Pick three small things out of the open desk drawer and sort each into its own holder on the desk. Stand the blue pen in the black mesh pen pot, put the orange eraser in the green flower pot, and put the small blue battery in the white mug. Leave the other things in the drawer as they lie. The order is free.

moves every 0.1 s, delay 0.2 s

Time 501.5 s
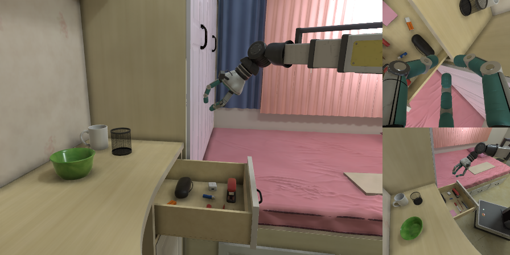C515 R519547496434574517485466593029t500477646i519511646m481511647e576500467

R500526500e500522500
R500526500e500522500
R500525501e500522500
R500523501e501522500
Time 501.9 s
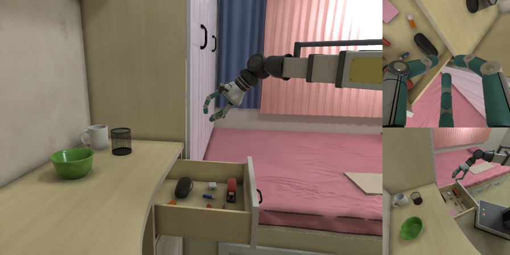C515 R519557495434574517485466593029t500477646i519511646m481511647e576510467

R500519500e503521499
R500513500e502515499
R501507500e501507499
hold
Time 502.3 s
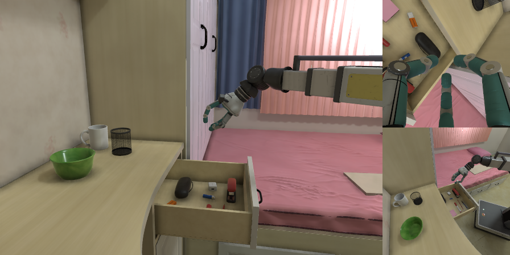C515 R519565496433572517486465593029t500477646i519511646m481511647e576520467

hold
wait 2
R500503500e499503500
R500508500e499508500
R500514500e499514500
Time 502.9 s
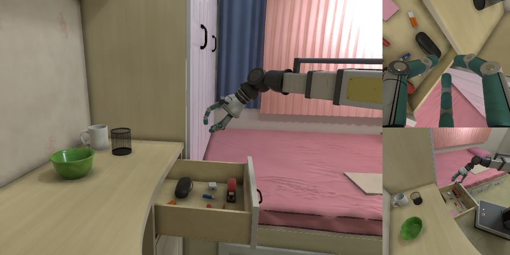C515 R519566496433572517486465593029t500477646i519511646m481511647e577522467

R500518500e499518500
R500522500e499521500
R500526500e498522500
R500530500e496523501
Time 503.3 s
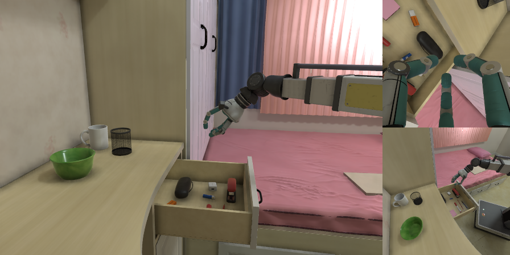C515 R519572496433572517486465593029t500477646i519511646m481511647e577527467

R500528500e497523501
R500527500e498522500
R500526500e499522500
R500527500e499522500
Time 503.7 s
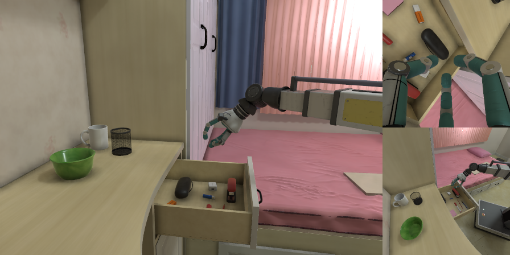C515 R519582496435574517485466593029t500477646i519511646m481511647e576537467

R500527500e499522500
R500526500e499522500
R500526500e499522500
R500526500e499522500
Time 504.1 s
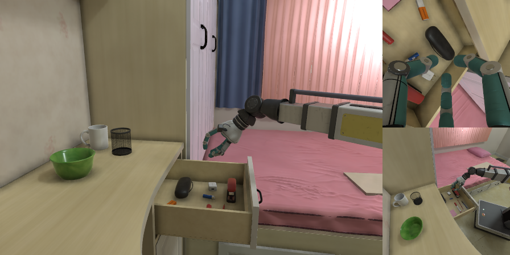C515 R519592496435574517485466593029t500477646i519511646m481511647e576547467

R500526500e499522500
R500526500e499522500
R500526500e500522500
R500527500e499522500
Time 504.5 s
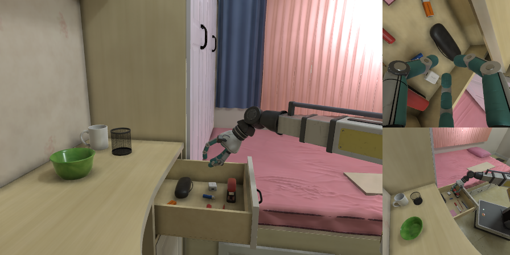C515 R519602496435574517485466593029t500477646i519511646m481511647e576557467

R500526500e500522500
R500526500e500522500
R500525500e500522500
R500526500e500522500
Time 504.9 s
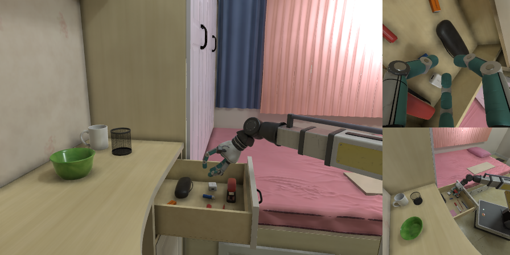C515 R519612496435574517485466593029t500477646i519511646m481511647e576567467

R500527500e499522500
R500527500e499522500
R500525500e500522500
R501521500e502522499
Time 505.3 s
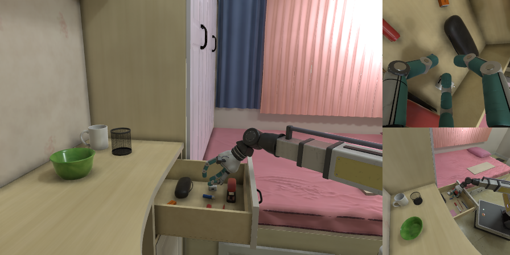C515 R519622496435574517485466593029t500477646i519511646m481511647e576577467

R501516501e503519499
R500510500e501511500
R500504500
hold
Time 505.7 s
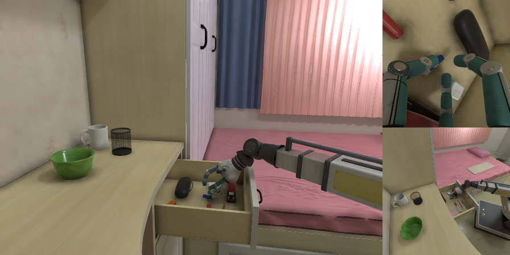C515 R519631496433572517486465593029t500477646i519511646m481511647e577586467

hold
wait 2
R501501499500501499500
R502503498
R502503497499501498500
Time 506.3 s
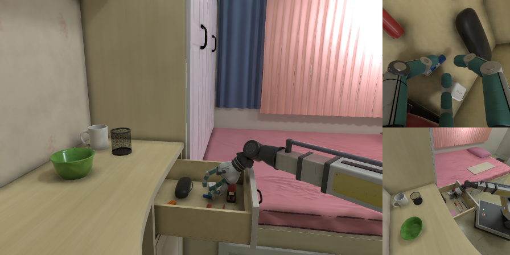C515 R519632496433572517486465593029t500477646i519511646m481511647e577587467

R502504497499501497500
R501505498499501496500
R501506499499501496500
R500506500499501496500
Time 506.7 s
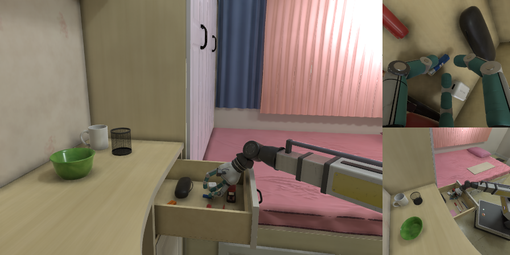C515 R520633495436575517486466593029t500477646i519511646m481511647e576587466

R499506500499500496500
R498506500499500496500
R499506500499500496500
R500504500499500497500
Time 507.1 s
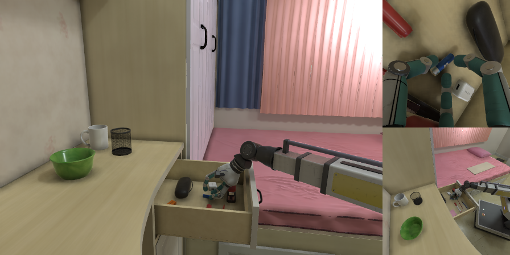C515 R520636494441579517485469594029t500477646i519511646m481511647e574587466

hold
Rm499500500
R500500500
hold
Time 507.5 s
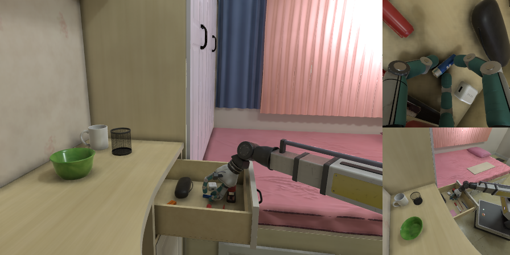C515 R520638494444581516484470594029t500478646i519511646m481512647e572588467

Rt500499501m499499500
hold
Rt500498501
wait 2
R500499501
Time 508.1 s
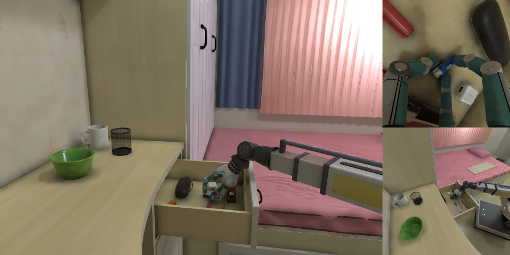C515 R520638494444581516484471594029t500478646i519511646m480511647e571588467

Rt500497501
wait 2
Rt500504500m503499500
Rt500505501
Rm503499500
hold
Rt500499500
hold
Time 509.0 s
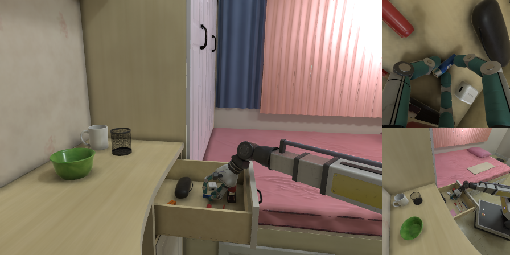C515 R520638494444581516484470594024t500482647i519511646m483510647e572588467

Rt500498499
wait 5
R500500500
R500502500
R500503500
R500500500
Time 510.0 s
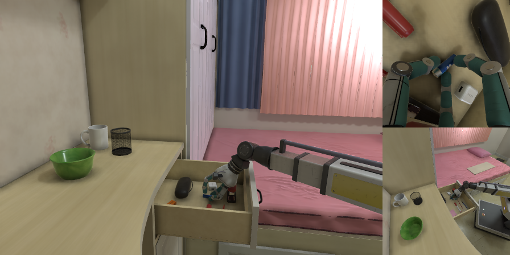C515 R520638494444581516484470594025t500481646i519511646m483510647e572588467

Rt500498502m500499500
Rt500497503
hold
Rt500497502
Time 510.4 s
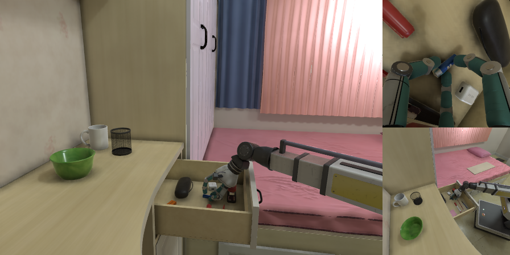C515 R520638494444581516484470594024t500481646i519511646m484510647e572588467

Rt500498501m501499500
Rt500505500m504498500
hold
Rm504498500
Rt500503500m504498500
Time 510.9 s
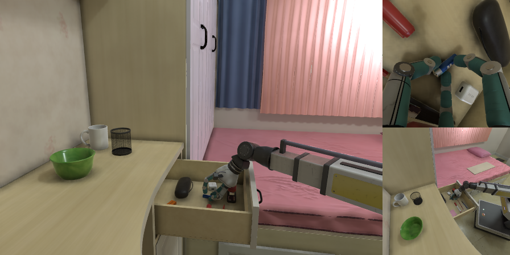C515 R520638494444581516484471594022t500483647i519511646m485509647e572588467

Rm503497500
Rt500503500m503496500
Rt500503500m503494499
Rt500504500
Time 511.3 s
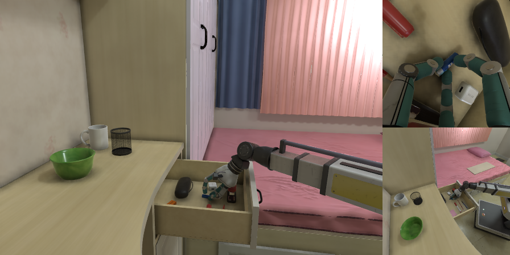C515 R520638494444581516484470594019t500486648i519511646m487509648e572588467

Rm503494498
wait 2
Ri504503500
Ri508505502
Ri508505502
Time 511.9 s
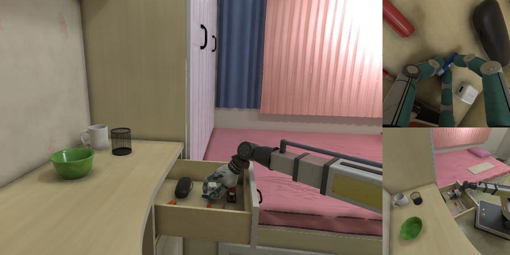C515 R520638494444581516484470594018t500487649i519511646m487509649e572588467

Ri508505502
Ri509505502
Ri509505501
Ri509505501
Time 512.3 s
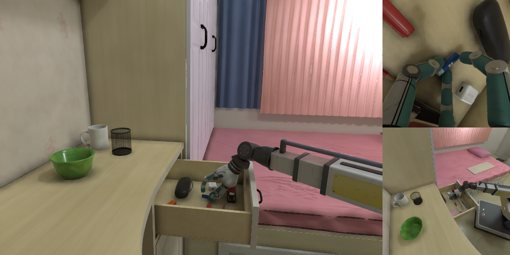C515 R520638494444581516484470594025t500487649i529517649m487509649e572588467

Ri509505501
hold
hold
R499499501
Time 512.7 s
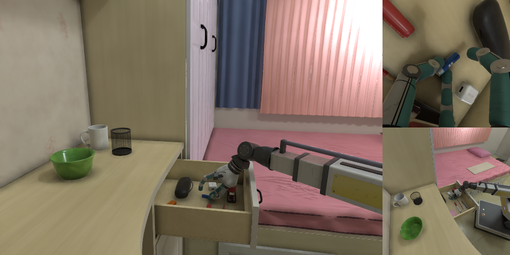C515 R520638494444581516484470594034t500487649i540523650m487509649e572588467

R499496501
R499491500i509505500e500491500
R500486500t500505499e500487500
R500482500i509505499e500482500
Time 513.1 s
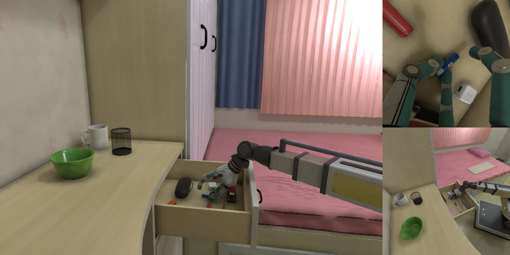C515 R520637494444581516484470594036t500487650i542524650m487508649e571587467

R501478500i509505499m504495498e501480500
R500474500t500505499i509505499e503478499
R500470500i509505498e504477499
R500471500e503477499
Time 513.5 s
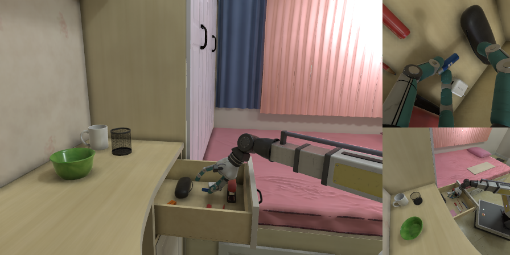C515 R520629494444581516484470594045t500487650i554531650m486508649e572580467

R501473500e501478499
R500473500e501478500
R500473500e500478500
R500474500e500478500
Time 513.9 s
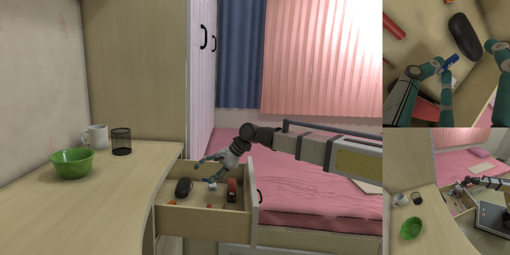C515 R520618494443580516484470594050t500487651i561535648m486508649e572570466

R500474500e500478500
R500474500e500478500
R500474500e501478500
R500474500e501478500
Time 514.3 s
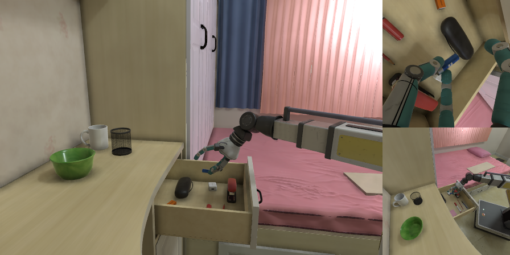C515 R520608494443580516484470594050t500487651i561535648m486508649e572560466

R500472500e502478499
R500472500e501478499
R500473500e501478500
R500473500e501478500
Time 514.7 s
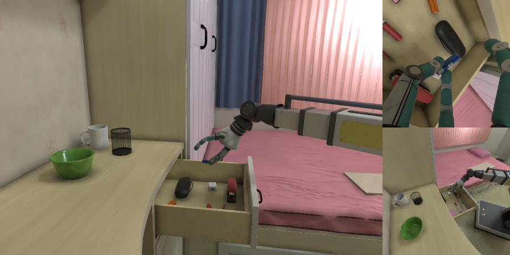C515 R520598494442580516484469594050t500487651i561535648m486508649e572550466

R500474500e500478500
R500473500e501478499
R500474500e500478500
R500473500e501478499
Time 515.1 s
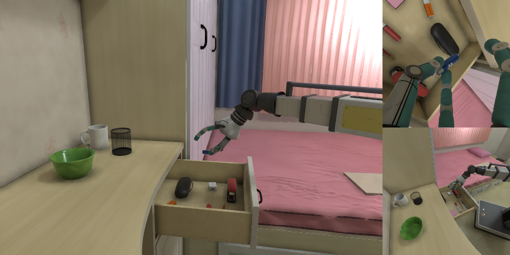C515 R520588494443580516484470594050t500487651i561535648m486508649e572540466

R500474500e501478500
R500475500e500478500
R500478500e498478500
R500482500e498480501
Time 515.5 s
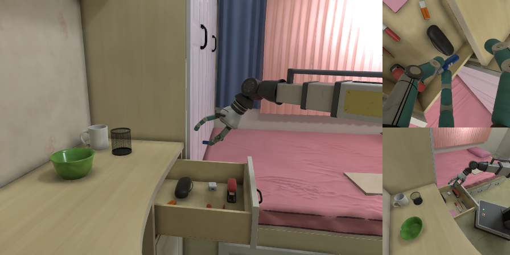C515 R520578494443580516484470594050t500487651i561535648m486508649e572530466

R500488500e499487500
R500494500e500494500
hold
hold
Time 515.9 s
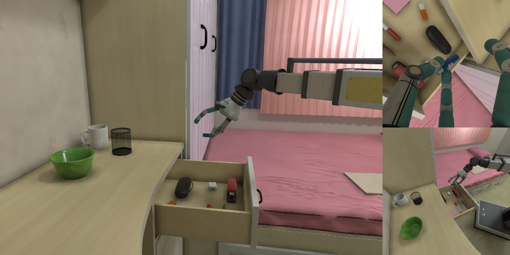C515 R520572494444581516484470594050t500487651i561535648m486508649e571522467

hold
R489500503500499500500
R477500506501497500500
R464499509504495500500
R456498511507493500500
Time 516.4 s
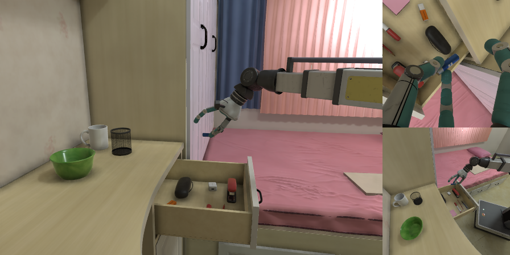C515 R519571495444581516483470594050t500487651i561535648m486508649e570521467

R448497513511489500500
R444495514516486500500
R443493513520484499500
R445491512523482498500
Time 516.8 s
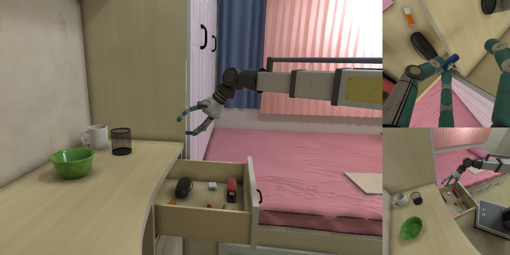C515 R501571499443580517473462588050t500487651i561535648m486508649e554521472

R450489512525481498500
R454488510525482498500
R457488509526483497500
R460488509526483496500
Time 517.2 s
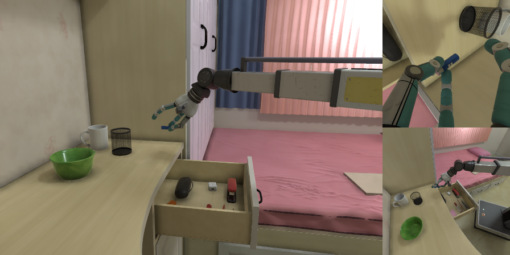C515 R477567505439574527452438562050t500487651i561535648m486508649e534521473

R462488508526483495500
R464488509525483494500
R464488508525483494500
R465489508526484493500
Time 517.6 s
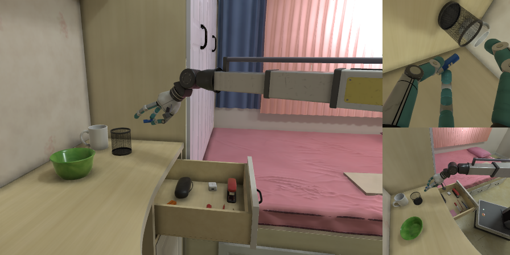C515 R460562509435566538436426521050t500487651i561535648m486508649e520521472

R466490508526484491500
R466491507525485490500
R466491507524485489500
R466493508524485487500
